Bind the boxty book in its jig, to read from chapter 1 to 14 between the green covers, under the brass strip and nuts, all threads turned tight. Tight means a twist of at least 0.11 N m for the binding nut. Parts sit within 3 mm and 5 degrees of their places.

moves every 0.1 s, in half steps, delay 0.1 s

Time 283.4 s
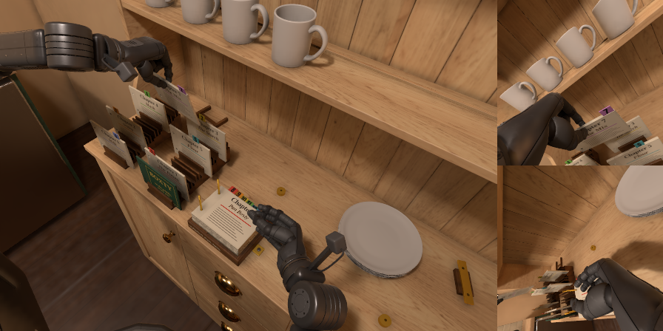C549 R508637340423500564557545569019t515530625i521564625m504564625r487564621l473567609e511658222 L458604399519594527445533423000t515462624i516447625m507455563r490458556l478459551e367587395

R494458506545498466500 L562500411487500506500
R493466505536498472500 L562506411486500508500
R494474503528498479500 L561512413488500509500e600472481
R496480502521498484500 L560518414489500507500e597476475
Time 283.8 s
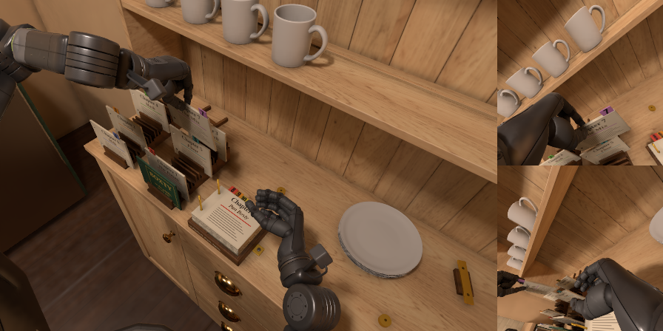C549 R507629341422500563562510578019t515530625i521564625m504564625r487564621l473567609e507663225 L471605381513597518443522421000t515462624i516447625m507455563r490458556l478459551e388581393

R497488501513498489500 L560524414489500507500e595482471
R498494499506500497500 L557528420489500507500t503486495r500499500e584476465
L547528430490500506500e568476465
L535522446494500503500
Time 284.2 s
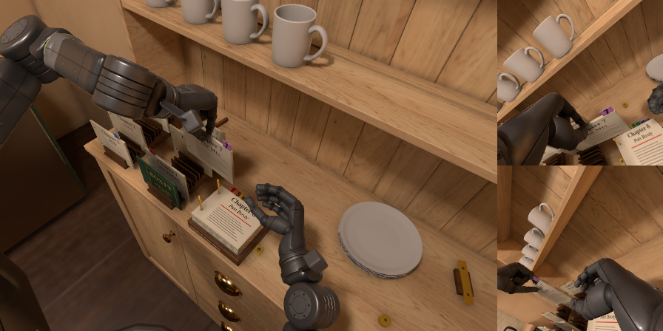C549 R507627342422499562562499578019t515530625i521564625m504564625r487564621l473567609e505664227 L483611363507599511442513419000t515462624i516447625m507455563r490457556l478459551e405576386

L519512467496500502500
L507504488497500501500
L498498499
hold
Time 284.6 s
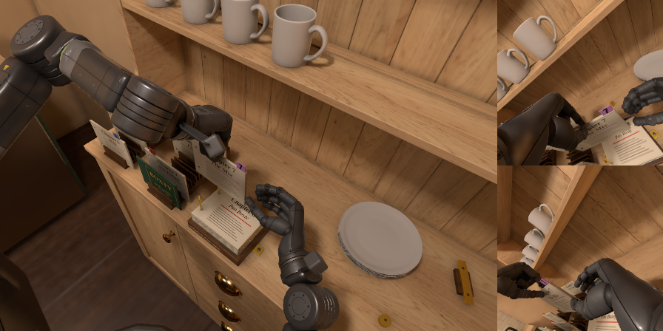C549 R507627342422499562562499578019t515530625i521564625m504564625r487564621l473567609e505664227 L487613357505600508442510419000t515462624i516447625m507455563r490457556l478459551e410576384

hold
hold
hold
R496498500 L497498501
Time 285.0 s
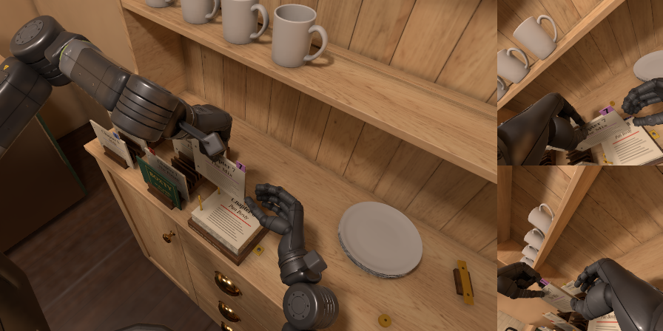C549 R507627342422499562562500578019t515530625i521564625m504564625r487564621l473567609e505664227 L487613357506600508442510419000t515462624i516447625m507455563r490457556l478459551e410576384

R495498502
hold
L496498500
hold
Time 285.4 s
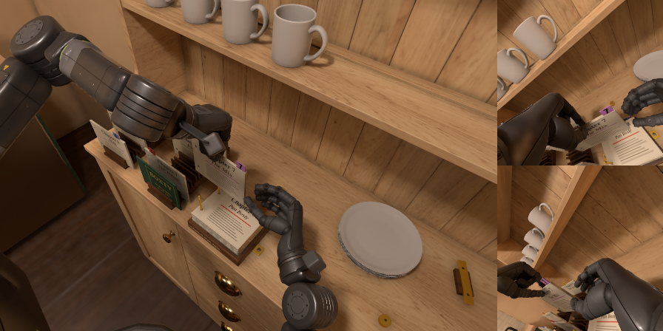C549 R506627342422499562562500578019t515530625i521564625m504564625r487564621l473567609e505664227 L487613358506600508442510419000t515462624i516447625m507455563r490457556l478459551e409577385

R497498501
R487496506498502499500
R473496515498504499500
R467494518498504499500
R467494518498504499500t500505500i500498500m500497500r500498500l500497500
